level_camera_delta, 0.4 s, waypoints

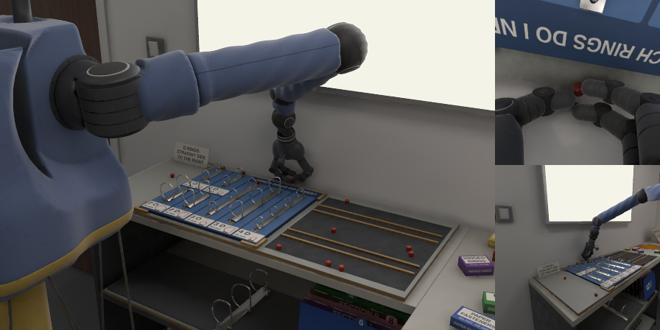R 147 795 1889, 15 94 31, -90 0 44, 0, tips 0 -14 158, 15 14 161, -15 4 156. Base. Camera 1599, 0 36 93, 100 1 0

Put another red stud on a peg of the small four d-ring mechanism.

R507481467500516500499t500507496i500488494m500500500 B500500500
